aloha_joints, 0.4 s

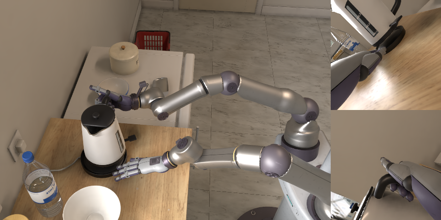R joints -3 59 56 -25 -29 103, 868 -188 1120, 63 75 20, 77 -63 -7, 0, tips 73 104 87, 22 32 76, 6 26 64, -11 25 63. L joints -22 55 86 -101 29 93, 709 -12 893, 21 9 -97, -97 16 -20, 34, tips 61 -114 81, 34 -160 104, 6 -170 110, -22 -160 106. Camera 724 759 2115, -8 -68 -73, -99 12 0
[-0.392, 0.961, 1.503, -1.755, 0.503, 1.614, 0.33, 0.061, -0.114, 0.081, 0.034, -0.160, 0.104, 0.006, -0.170, 0.110, -0.022, -0.160, 0.106, -0.045, 1.025, 0.972, -0.432, -0.503, 1.804, 0.00, 0.073, 0.104, 0.087, 0.022, 0.032, 0.076, 0.006, 0.026, 0.064, -0.011, 0.025, 0.063]

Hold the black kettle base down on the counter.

[-0.408, 0.954, 1.485, -1.650, 0.512, 1.515, 0.29, 0.061, -0.114, 0.082, 0.032, -0.152, 0.112, 0.005, -0.171, 0.110, -0.022, -0.160, 0.106, -0.063, 1.008, 0.941, -0.427, -0.444, 1.838, 0.00, 0.070, 0.106, 0.088, 0.022, 0.033, 0.068, 0.005, 0.029, 0.061, -0.011, 0.027, 0.055]
